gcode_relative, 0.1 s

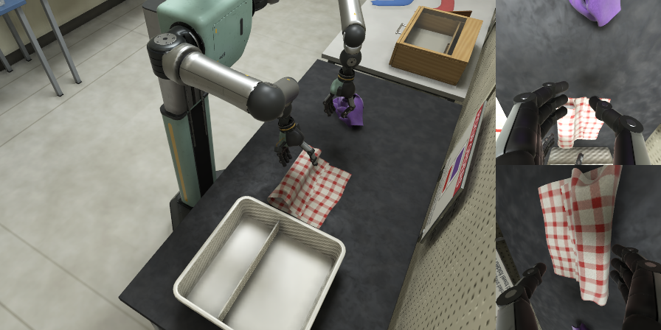R 460 -48 118, 43 -1 -90, -90 1 -43, 102, tips 0 -61 145, 23 59 147, 0 59 147, -23 59 147. L 492 218 172, 4 -12 -99, 100 -1 4, 32, tips 0 26 145, 23 -24 146, 0 -24 147, -23 -24 146. Base. Camera 757 -920 1147, -33 56 -76, 86 52 0

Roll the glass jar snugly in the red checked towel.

T1 G91 G1 X-2.0 Y0.1 Z-12.6 A0.0 B0.0 C0.0 S102.2
